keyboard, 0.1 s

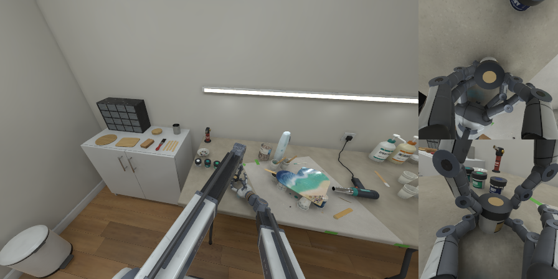R 173 784 621, -41 26 87, 87 -19 46, 66, tips 0 -22 148, 12 89 138, -12 33 147. L 175 752 629, 0 100 0, 78 0 62, 45, tips 0 35 145, 12 -28 146, -12 -27 146. Camera 807, 0 57 82, 100 0 0

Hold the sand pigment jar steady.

R> x15 L> a1 f3 e6 x14
